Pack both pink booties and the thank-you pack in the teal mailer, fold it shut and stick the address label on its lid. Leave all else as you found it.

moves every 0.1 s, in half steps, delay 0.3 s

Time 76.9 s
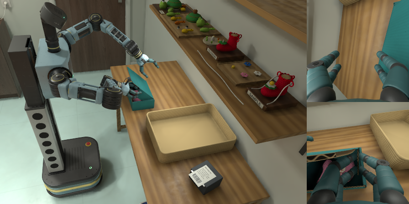C540 R490735548584550522521508403000t519494631i519508630m481508631r481494630e461681466 L514724595564576493426559468084t519550631i519450631m481450631r481550631e415661637

L489568464
L479558478502504498500
Rt500507497i500489495m500487494r500509496 L480544489
Rt500502499i500496499m500496498r500503499
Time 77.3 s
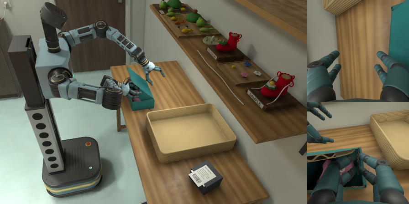C540 R490735548584550522521508403000t519494631i519508630m481508631r481494630e461681466 L520734585563577491423561482084t519550631i519450631m481450631r481550631e422667627

Rt500499500i500501500m500501500r500499500 L490514498
Rt500497500i500503500m500503500r500497500 L494506499
Rt500495500i500505500m500505500r500495500 Lt500501500
Rt500486500i500514500m500512500r500487500
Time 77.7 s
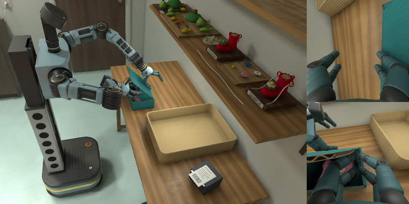C540 R490735548584550522521508403000t519493631i519508631m481509631r481493631e461681466 L518739584563577491423561483083t519550631i519450631m481450631r481550631e423668627

Rt500488500i500511500m500513499 Lt500502500
Rt500492500i500507500m500512499 Lr500502500
Rm500504500 Lt500503500
Rm500499500
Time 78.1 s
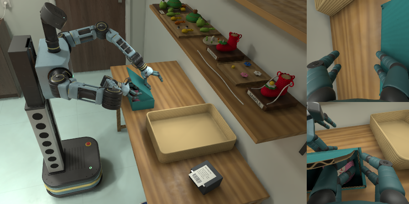C540 R490735548584550522521508403021t519481631i519518631m481519631r481484631e461681466 L518739584562578491422560483083t519549631i519450631m481450631r481549631e423668627

Lr500503500
Rm500497500 Lt500503499
Lt500504499
Lr500503499
hold
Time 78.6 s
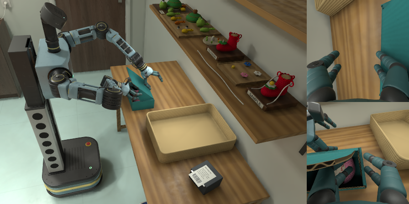C540 R490735548584550522521508403025t519479631i519520631m481521631r481479631e461681466 L518739584563577491422561483083t519549631i519450631m481450631r481550632e423668627

Lr500503499
hold
Lr500499500
R486492496
R471482491498502502500
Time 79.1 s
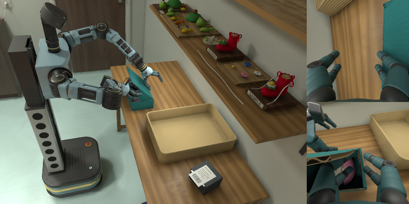C540 R490735548584550522521508403025t519479631i519520631m481521631r481479631e461681466 L518739584563577491423561483085t519551631i519450631m481450631r481552631e423668627

R467474477497500508500
R474474457495500517500
R494478434491496529500
R509484414490496539500t500502500i500498500m500498500r500502500e450460393 Lt500501500
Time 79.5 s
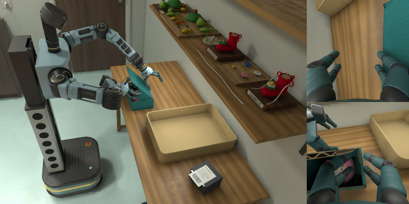C540 R487734546583551521521508402025t519479631i519520631m481521631r481479631e461680465 L518739584563577491423561483085t519551631i519450631m481450631r481551631e423668627

R517478416493500541500t500501500i500495500m500496500r500504500
R515470428499510542500t500501500m500496500 Lt500499500
R505458454506522537500t500499500i500495500m500496500r500504500
R497450477511534530500i500495500m500496500r500504500 Lt500498500
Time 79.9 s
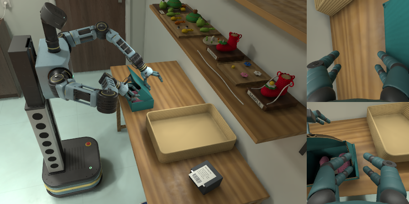C540 R487731535573566520521507402023t519480631i519519631m481519631r481481631e455675451 L518739584563577491423561483086t519552631i519450631m481450631r481551631e423668627

R491446494514540525500i500495500m500496500r500504500
R488446502515544523500i500495500m500496500r500504500
R485444506517544521500i500495500m500496500r500504500
R485444504517544521500i500495500m500496500r500504500
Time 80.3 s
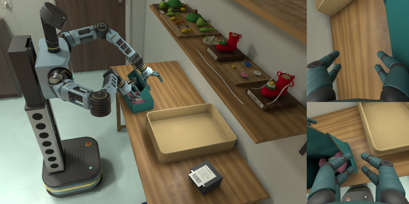C540 R488725529562577514505514401018t519479631i519513631m481515631r481485631e451671446 L518739584563577491423561483085t519551631i519450631m481450631r481551631e423668627

R485444506517544521500i500495500m500496500r500504500
R487444504517544521500i500495500m500496500r500504500
R487444506515544521500m500496500r500504500
R487444506515546521500m500496500r500504500
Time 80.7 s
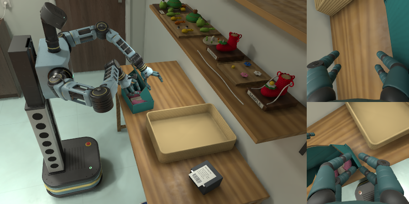C540 R486716530556583507480522405012t519479631i519508631m481510631r481490631e452667449 L518739584563577491423561483084t519551631i519450631m481450631r481551631e423668627

R486446510515546521500t500505499i500495498m500495498r500505498e508472528
R485450516517546521500t500502500i500499500m500499500r500501500
R485458528517544521500t500505500m500497500r500503500
R485466542517544521500t500504500i500502501
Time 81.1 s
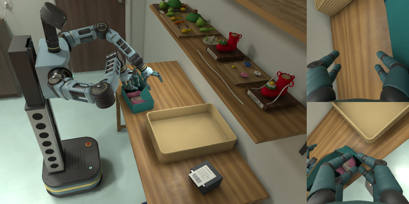C540 R484708530547588502455526414008t519479631i519504631m481507631r481493631e454664453 L518739584563577491423561483084t519551631i519450631m481450631r481551631e423668627

R484476560517544521500t500505500
R482482574517544521500t500505500
R481488582517544521500t500505500
R480490586517544521500t500505500
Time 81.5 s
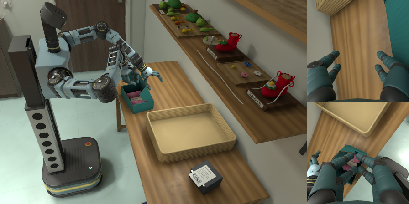C540 R482702536537593501434527430002t519485631i519504631m481507632r481493632e456660460 L518739584563577491423561483084t519551631i519450631m481450631r481551631e423668627

R482492588517544521500t500505500
R482492588517544519500t500505500
R483492582515540519500t500505500
R483494570514536514500t500504498i500493497m500491497r500508497
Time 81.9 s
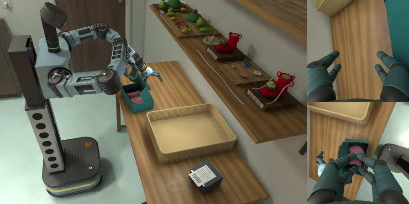C540 R479701548526597501416523451000t519490631i519505631m481507632r481493632e459659472 L518739584563577491423561483084t519551631i519450631m481450631r481551631e423668627

R488496551510526512500i500493497m500492497
R491498529t500503498
hold
hold
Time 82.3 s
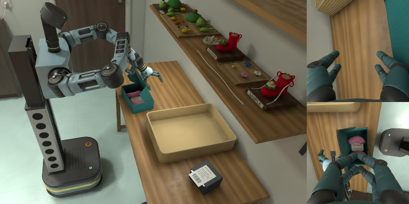C540 R477700560518598504406518470000t519492631i519505631m481506632r481494632e460659483 L518739584563577491423561483084t519551631i519450631m481450631r481551631e423668627

Rm500494497r500507497
hold
Rt500503499i500495498r500506497
R496498487500496498500t500500499i500499498m500498498r500502498 L504494513
R492498472499488496500t500492500i500509500m500508499r500492499 L513484532t500497500i500503500m500502500r500497500
R488500460495478491500t500485500i500518500m500517500r500483500 L520474552498496500500t500487500i500512500m500512500r500487500
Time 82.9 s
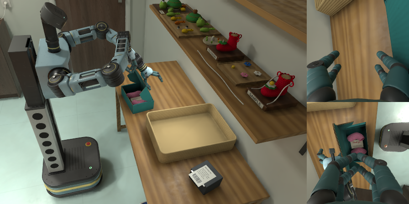C540 R476700562516599505405517473000t519492631i519505631m481506632r481494632e460659484 L518739584563577491423561483084t519551631i519450631m481450631r481551631e423668627

R486500457490468488500t500485500i500519500m500518500r500482500 L522468564494490499500i500512500
R486502459488460486500e495492467 L517462572490482498500t500487500i500512500m500511500r500487500
R487502464486456486500i500507500 L509458574488476498500t500488500i500512500m500511500r500488500
R491504466486454484500m500502500r500498500 L494454576484472499500t500488500i500512500m500512500r500488500
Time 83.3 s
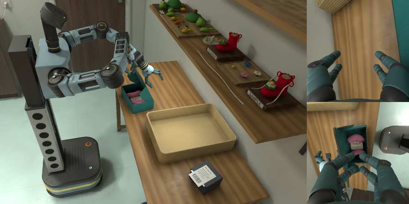C540 R475700557520598505409520464022t519480631i519518631m481518632r481482631e460659479 L521737590563577492423561481067t519541631i519458631m481457631r481543631e422668629

R493506469484452483500 L480450574484468499500t500489500i500512500m500512500r500488500
R496510471484452483500 L465448569482466499500t500495500i500505500m500506500r500495500
R498512473484454483500 L451448565482466499500t500497500i500505500m500506500r500495500
R500514476486454484500 L440448559480466499500t500498499i500504499m500504499r500496499
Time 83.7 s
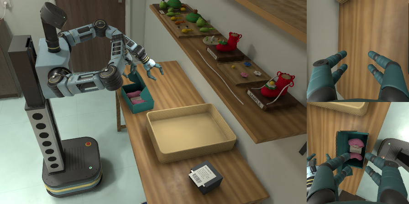C540 R474701552527596503422524442032t519476631i519524631m481525631r481475631e459658474 L521730602564576494427559466040t519527631i519470631m481470631r481530631e418666635

R503516478486454484500 L433450554482466499500t500499500i500501500m500502500r500499500
R505516479486452484500 L426452547482466499500t500497500i500504499m500505499r500496499
R507518479486452484500 L423456540482466499500t500500501i500501500m500501500r500500501
R507518479486452484500 L418458532482466499500r500499500e433474542
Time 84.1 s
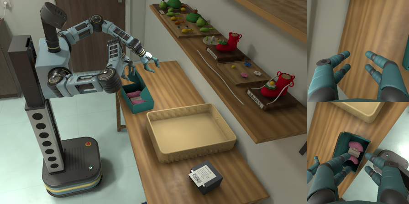C540 R475703548535594504441525423033t519476631i519524631m481525631r481475631e459659470 L513722612566575499435555448032t519524630i519475631m481475631r481525631e409661643

R509518479486454484500 L413462523480466499500e433476538
R511516481486454484500 L409466512482466499500
R513516482486454484500 L407470502482466501500
R513516482486454484500 L407476489482466501500
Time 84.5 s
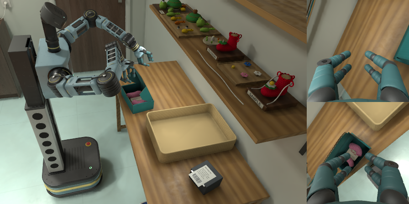C540 R476706545541591507465523409033t519476631i519524631m481525631r481475631e458660465 L501716618566575503447550432031t519524631i519476631m481476631r481524631e399656651

R513518482486454484500 L408482481480466501500
R515518482486454484500 L409488474480466499500
R517518482486452484500 L412496466482466499500
R519516485486452484500 L417500459482466499500
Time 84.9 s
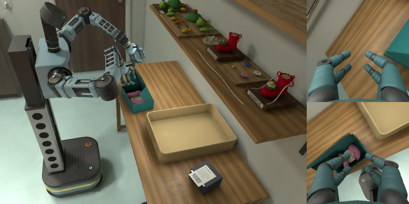C540 R479708543547588511490518402033t519476631i519524631m481525631r481475631e457662460 L487711618566575507461542419031t519524631i519476631m481476631r481524631e389655656

R521518483486452484500 L422508453482466501500e494490497
R521518483486454484500 L433510447482466501500
R523516485487454482500e484514463 L445514441482466501500
R523516485487454482500e482510463 L458516435482466499500
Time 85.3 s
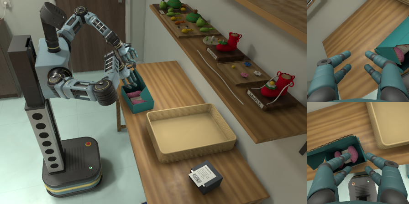C540 R482711540551585517517510402033t519476631i519524631m481525631r481475631e455665454 L474711612565575511477534409031t519524631i519476631m481476631r481524631e384655658

R525516486486454484500 L470516431482466499500
R524514488488454484500 L481516430482466499500
R526514488488454484500 L489512431482468499500
R526512490488456484500 L496512437484472499500
